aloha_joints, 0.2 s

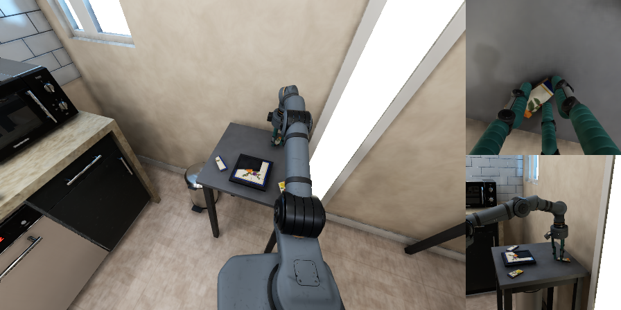R joints 6 5 68 37 -23 83 -72, 745 -123 843, 8 -1 -100, -60 80 -6, 37. Torso joints 716. Base. Camera 19 164 1549, 67 -4 -74, -6 -100 0
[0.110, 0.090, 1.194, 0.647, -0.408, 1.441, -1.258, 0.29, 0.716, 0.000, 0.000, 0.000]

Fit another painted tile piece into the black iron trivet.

[0.097, 0.104, 1.119, 0.712, -0.404, 1.432, -1.240, 0.25, 0.716, 0.000, 0.000, 0.000]
